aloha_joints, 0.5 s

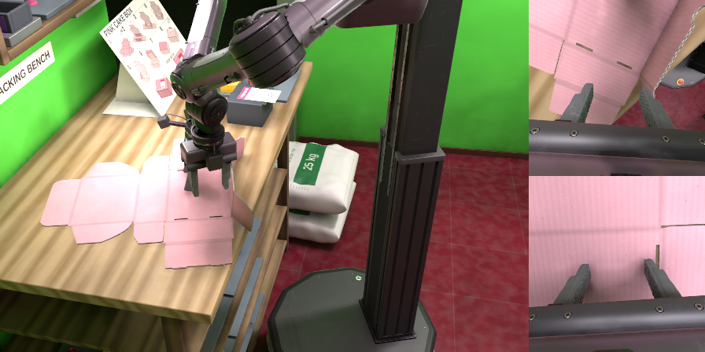R joints 58 15 -110 72 -43 -34 142, 451 -43 847, 27 -1 -96, -2 -100 0, 69. L joints 71 36 -110 97 -56 -18 72, 403 132 937, 3 -7 -100, -96 -26 -1, 60. Torso joints 946. Base. Camera 434 1208 1710, -11 -81 -57, -99 15 -2
[1.239, 0.635, -1.926, 1.697, -0.971, -0.321, 1.263, 0.54, 1.007, 0.255, -1.921, 1.257, -0.752, -0.597, 2.483, 0.63, 0.946, 0.000, 0.000, 0.000]

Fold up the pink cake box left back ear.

[1.216, 0.604, -1.864, 1.510, -0.999, -0.223, 1.500, 0.54, 0.994, 0.244, -1.937, 1.231, -0.735, -0.581, 2.461, 0.64, 0.943, 0.000, 0.000, 0.000]
